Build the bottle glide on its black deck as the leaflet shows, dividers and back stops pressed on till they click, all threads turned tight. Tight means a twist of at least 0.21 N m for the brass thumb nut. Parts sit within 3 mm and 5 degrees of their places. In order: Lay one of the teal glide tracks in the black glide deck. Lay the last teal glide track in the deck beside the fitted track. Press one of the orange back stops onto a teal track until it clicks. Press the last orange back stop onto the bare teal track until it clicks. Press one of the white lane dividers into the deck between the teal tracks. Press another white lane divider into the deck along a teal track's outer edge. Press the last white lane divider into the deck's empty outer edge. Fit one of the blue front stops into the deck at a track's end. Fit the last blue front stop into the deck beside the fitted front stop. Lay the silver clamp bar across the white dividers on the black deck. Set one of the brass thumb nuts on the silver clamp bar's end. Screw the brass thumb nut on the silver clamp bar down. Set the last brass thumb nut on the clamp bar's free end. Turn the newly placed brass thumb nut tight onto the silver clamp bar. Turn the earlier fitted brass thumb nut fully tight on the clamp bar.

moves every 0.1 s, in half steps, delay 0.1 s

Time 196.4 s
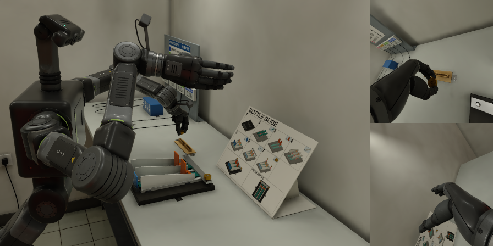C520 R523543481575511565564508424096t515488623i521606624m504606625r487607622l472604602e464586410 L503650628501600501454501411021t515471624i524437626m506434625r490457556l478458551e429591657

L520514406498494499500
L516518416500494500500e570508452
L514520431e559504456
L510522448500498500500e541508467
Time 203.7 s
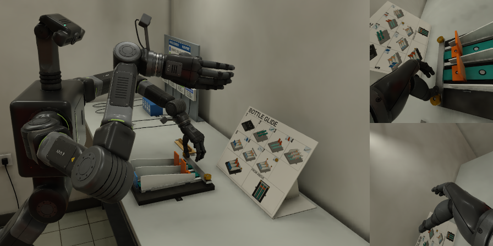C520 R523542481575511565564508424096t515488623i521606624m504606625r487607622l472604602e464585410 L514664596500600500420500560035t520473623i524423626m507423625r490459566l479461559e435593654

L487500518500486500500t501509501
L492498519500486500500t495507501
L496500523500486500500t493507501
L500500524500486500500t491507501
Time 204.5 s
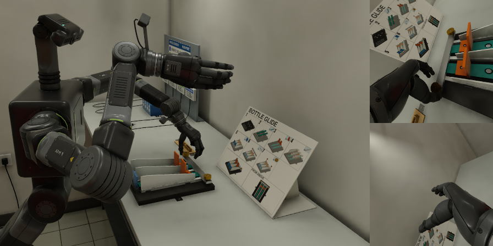C520 R523542481575511565564508424096t515488623i521606624m504606625r487607622l472604602e464585410 L513665603500600500410500543053t516491625i524423626m507423625r490459566l479461559e430593657

L523496501500488500500t494492499
L521498494500486500500t499493499
L515496489500486500500t502494500
L509496487500486500500t505494500e519494490
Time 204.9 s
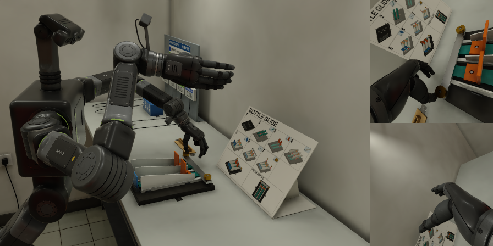C520 R523542482575511565564508424096t515488623i521606624m504606625r487607622l472604602e464585410 L517665604500600500406500534048t506486624i524423626m507423625r490459566l479461559e433593656

L504498483500486500500t508495500
L498498480500486500500t510496500
L490498478500486500500t511498501
L483498480500486500500t512502502
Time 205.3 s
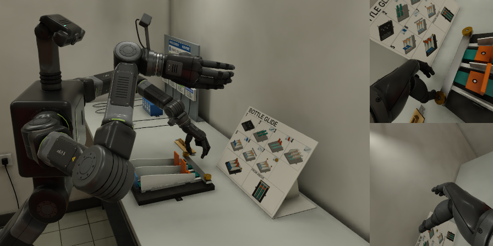C520 R524542482575511565564508424096t515488623i521606624m504606625r487607622l472604602e464586410 L519665602500600500403500525039t507477622i524423626m507423625r490459566l479461559e435593654

L476500488500486500500t512507502
L474502496502486501500t510511502
L475504505500486500500t505513502
L478502513500486500500t500513501
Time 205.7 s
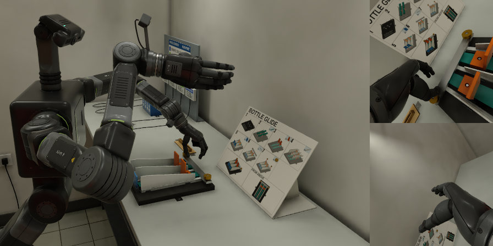C520 R523542481575511565564508424096t515488623i521606624m504606625r487607622l472604602e464586410 L515664599500600500401500514041t523478624i524423626m507423625r490459566l479461559e435594655

L482502518500486500500t496511501
L487500521500486500500t495506500
L493500523500486500500t494503500
L500498524500488500500t493500499
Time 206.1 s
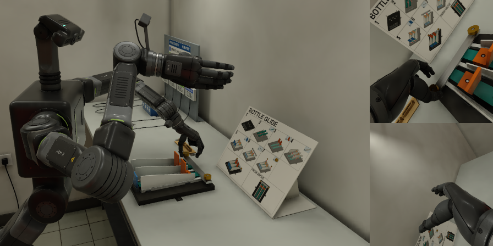C520 R523542481575511565564508424096t515488623i521606624m504606625r487607622l472604602e464586410 L513665603500600500400500505052t521490625i524423626m507423625r490459566l479461559e432594656

L506498521500488500500t494497499
L511498518500486500500t494495499
L517498514500486500500t494492500
L519496508500486500500t496490500
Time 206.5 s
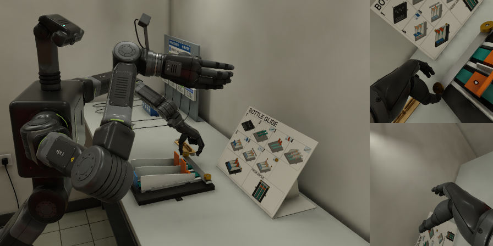C520 R523542481575511565564508424096t515488623i521606624m504606625r487607622l472604602e464586410 L514665607500600500400500496055t515493624i524423626m507423625r490459566l479461559e431595656

L520496501500486500500t499489500
L520498496500488500500t502488500
L516498487500488500500t505489500
L511496481500486500500t508490500
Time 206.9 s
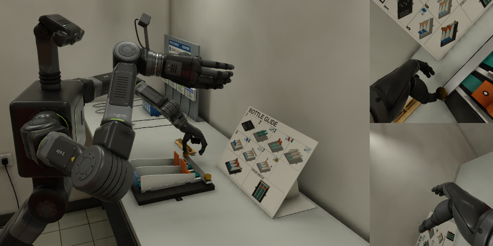C520 R523542482575511565564508424096t515488623i521606624m504606625r487607622l472604602e464586410 L517665608500600500401500486048t507486624i524423626m507423625r490459566l479461559e434595655

L505496478500486500500t510493500
L497498476500486500500t511498501e522494487
L488500477500486500500t511503501e518496489
L484500481500486500500t509508501
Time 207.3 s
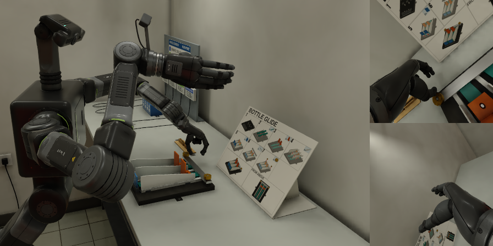C520 R524542482575511565564508424096t515488623i521606624m504606625r487607622l472604602e464586410 L519664606500600500403500476034t513472623i524423626m507423625r490459566l479461559e438595653

L478502489500488500500t506511501
L475502495500488500500t502513502
L473502504500486500500t498514502
L475502510500486500500t495513501
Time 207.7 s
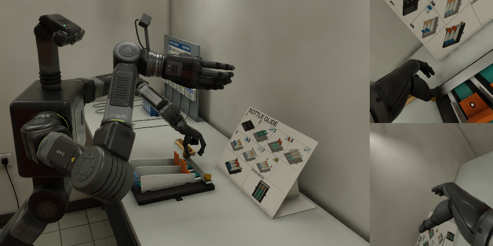C520 R523543481575511565564508424096t515488623i521606624m504606625r487607622l472604602e464585410 L516664603500600500406500467040t523478624i524423626m507423625r490459566l479461559e439595652

L480502517500486500500t493510500
L485500521502486501500t491506500
L490500523502488501500t490502500
L496498520500490500500t491498500
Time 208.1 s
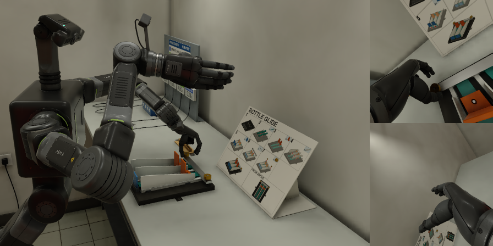C520 R523542481575511565564508424096t515488623i521606624m504606625r487607622l472604602e464585410 L512665606500600500409500458054t519492625i524423626m507423625r490459566l479461559e438596653

Lt493495499
L499498504t496493499
Lt499493500
Lt501493500
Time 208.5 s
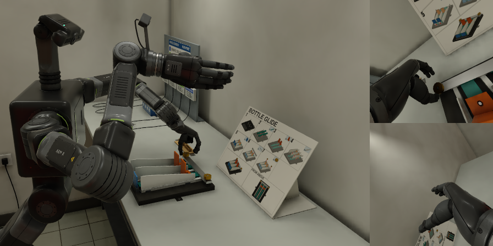C520 R523542481575511565564508424096t515488623i521606624m504606625r487607622l472604602e464585410 L512665609500600500411500455050t511488624i524423626m507423625r490459566l479461559e436596653

Lt502493500
L505498507500494500500t503492500
L510498513500490500500t504492500
L514498515500486500500t504491500
L516498509500486500500t505490500
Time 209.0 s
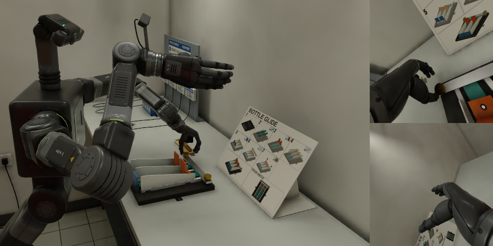C520 R523542481575511565564508424096t515488623i521606624m504606625r487607622l472604602e464585410 L512665611500600500413500451050t511488624i524423626m507423625r490459566l479461559e437596653

L519498503500486500500t506490500
L520498496500486500500t508491500
L518498489500486500500t510493500
L513498482498486499500t511498500
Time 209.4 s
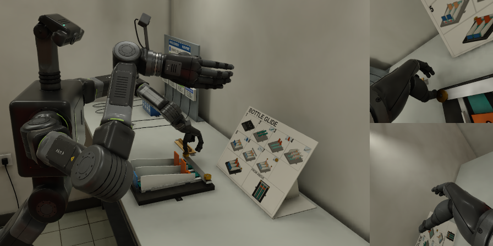C520 R523542482575511565564508424096t515488623i521606624m504606625r487607622l472604602e464585410 L516665612500600500418500442039t510477624i524423626m507423625r490459566l479461559e440596651

L505500478500486500500t510503500
L497500479500486500500t507507500
L490500481500486500500t504509501e520496486
L485500484500486500500t500510501
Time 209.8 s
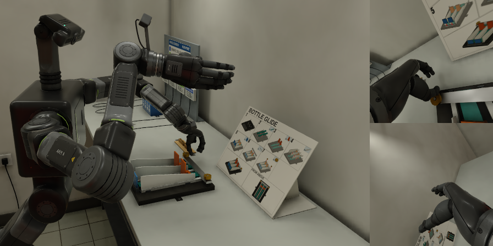C520 R524543481575511565564508424096t515488623i521606624m504606625r487607622l472604602e464586410 L517665608500600500425500434039t522476623i524423626m507423625r490459566l479461559e445597648

L479498490500486500500t497509501
L475498495500486500500t495510501
L475500502500486500500t493509501
L474500506502488501500t492508501
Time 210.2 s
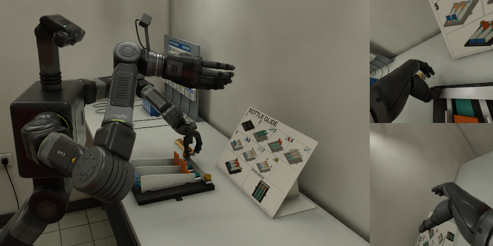C520 R524542481575511565564508424096t515488623i521606624m504606625r487607622l472604602e465586410 L514664606500600500431500427045t522483624i524423626m507423625r490459566l479461559e446596647

L478500513502486501500t491505500
L480500520500486500500t490501500
L480500536500484500500t492497499
L480498548500480500500t496495499
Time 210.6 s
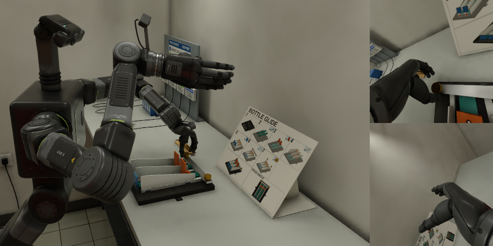C520 R523542481575511565564508424096t515488623i521606624m504606625r487607622l472604602e464586410 L510665609500600500439500421054t514492625i524423626m507423625r490459566l479461559e445597648

L505498546500478500500t499494500
L535498530500478500500t503496500
L548498499500478500500t504497500e545498465
L545498472500478500500
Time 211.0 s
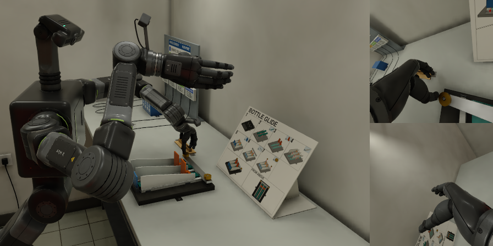C520 R523542482575511565564508424096t515488623i521606624m504606625r487607622l472604602e465586410 L513665617500600500452500412047t512485624i524423626m507423625r490459566l479461559e444598649

L522498450500478500500
L493498444500476500500
L462496455501478498500
L444496473501478498500
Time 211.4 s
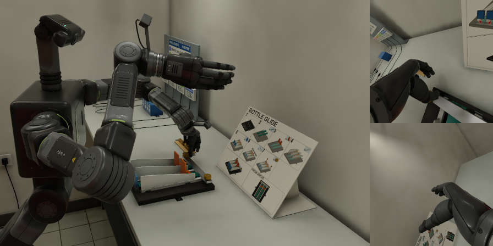C520 R524543481575511565564508424096t515488623i521606624m504606625r487607622l472604602e464586410 L516665607500600500467500406046t515484624i524423626m507423625r490459566l479461559e454599640

L454500487500486500500
L479500497499494502500
L496498499
L498498496
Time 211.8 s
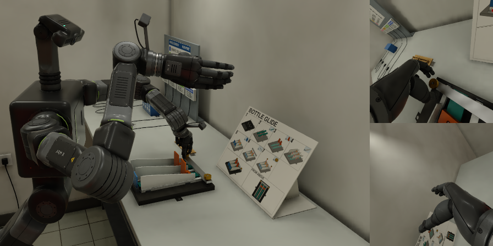C520 R523542481575511565564508424096t515488623i521606624m504606625r487607622l472604602e464586410 L508665605500600500475500403046t515484624i524423626m507423625r490459566l479461559e454600640

L498498496500500500500
hold
L497498500
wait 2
L497500500t500496500i500505500m500504500
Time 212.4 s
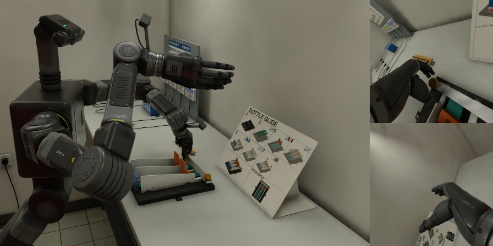C520 R523542481575511565564508424096t515488623i521606624m504606625r487607622l472604602e464586410 L508665604500600500475500403046t515484624i524423626m507423625r490459566l479461559e454600640

L496500502m500505500
L496500502t500496500i500506500m500505500
Lt500496500i500506500m500505500
Li500506500m500505500
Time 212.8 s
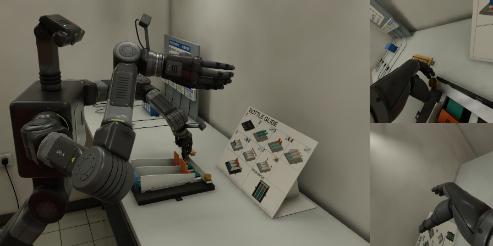C520 R523543481575511565564508424096t515488623i521606624m504606625r487607622l472604602e464586410 L508665604500600500475500403037t515480624i524428626m507428625r490459566l479461559e454600640

Lt500497500i500506500m500505500
Lt500497500i500506500m500505500
Lt500496500i500506500m500505500
Lt500496500i499502500m500505500
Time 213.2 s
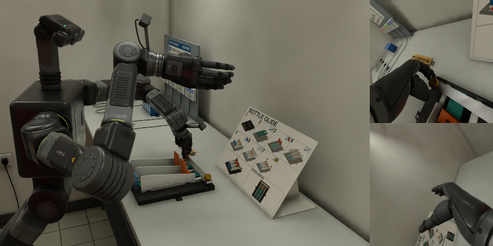C520 R523542481575511565564508424096t515488623i521606624m504606625r487607622l472604602e464586410 L508665604500600500475500403027t515476624i524435626m506434625r490459566l479461559e454601640

Lt500496500m500501500
Lt500496499i499505498m500503498
Lt501486497i499511497m499507497r500500498l500500498
Lt502478493i498515495m499512495r500500497l501500497
L498498499500506500500t502476492i498515495m499512495
L497498500500540500500t502475492i497515495m500512495r500500497l501499497e480484520
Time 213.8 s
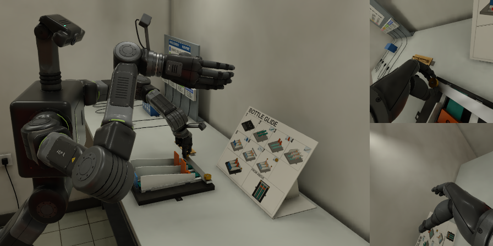C520 R524543481575511565564508424096t515488623i521606624m504606625r487607622l472604602e464586410 L508665604500600500475500403021t515473624i524437626m506437625r490459563l479461557e454600640

L497498500500578500500t502476492r500500497
L497498500498596499500l500500498
L497498500498600499500r500500497l500500498e430482554
L497498500500602500500
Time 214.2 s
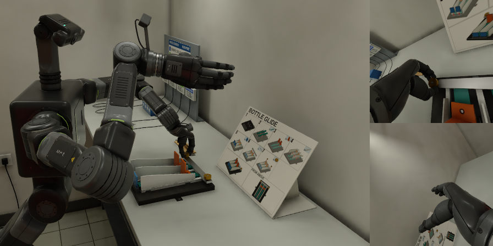C520 R523542481575511565564508424096t515488623i521606624m504606625r487607622l472604602e464585410 L508665604500600500429500429021t516473624i524437626m507437625r491459560l479460555e446598647

L497498500500594500500t501476492r499499497l500499498
L497498500500562497500
L497498500500526497500
Lr500499498l500499499
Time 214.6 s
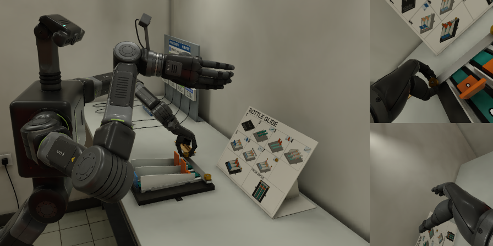C520 R523542481575511565564508424096t515488623i521606624m504606625r487607622l472604602e464586410 L508665604500600500403501476021t516473624i524437626m507437625r490459557l479459552e433595655

hold
hold
L499498502499532502500
L499498502499566502500e464484517
L497498500500582500500
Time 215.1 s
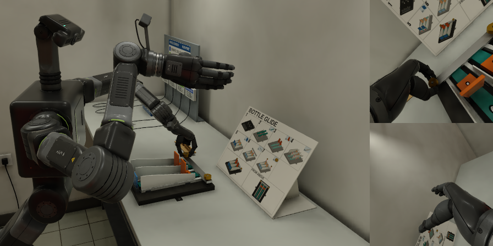C520 R524543481575511565564508424096t515488623i521606624m504606625r487607622l472604602e464586410 L508665604500600500400500491021t516473624i524437626m507437625r490458556l478459551e429594657

L497498500500582500500e479478509
L497500497500574500500t496476492i499518494m499510496r500499500
L497500495500568500500
L494500492499558502500i500518494m499506498e508492497
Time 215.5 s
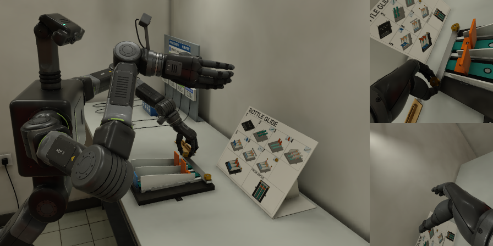C520 R524542482575511565564508424096t515488623i521606624m504606625r487607622l472604602e464585410 L509665606500600501407500538020t518472624i522434627m506441624r490458556l478459551e427591658

L492500488499538502500t500478492i499519494m500506497
hold
hold
L495496496500500500500t505481494i499521494m500502500
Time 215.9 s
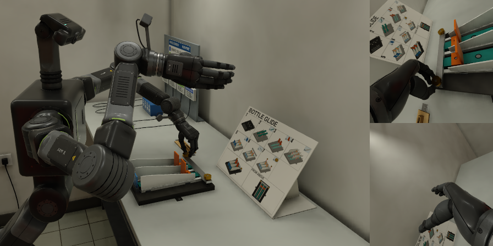C520 R524543482575511565564508424096t515488623i521606624m504606625r487607622l472604602e464585410 L510665606502600501420501560009t512465622i522434627m506449620r490457556l478459551e427590658

hold
Li498522493m500502500
Li497523493m500503500
Lt507482493i496524492m500504499
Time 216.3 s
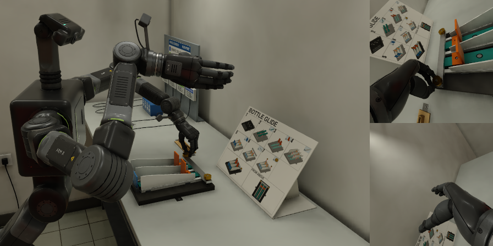C520 R523542481575511565564508424096t515488623i521606624m504606625r487607622l472604602e464585410 L510665607502600501420501560005t511463622i524435627m506450621r490457556l478459551e427590658

hold
hold
L497498497500500500500
hold
